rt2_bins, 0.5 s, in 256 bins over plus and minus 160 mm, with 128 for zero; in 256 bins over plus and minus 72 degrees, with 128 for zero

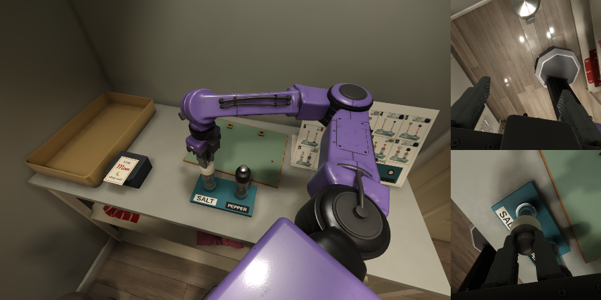R 426 -271 187, 0 0 -100, 18 -98 0, 24. L 364 434 458, 0 0 -100, 0 -100 0, 94. Base. Head -43 50. Camera 107 -53 683, 47 -45 -76, -69 -73 0

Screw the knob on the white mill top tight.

0 128 128 128 128 128 23 217 128 128 128 128 128 128 0 128 128 128 128 128
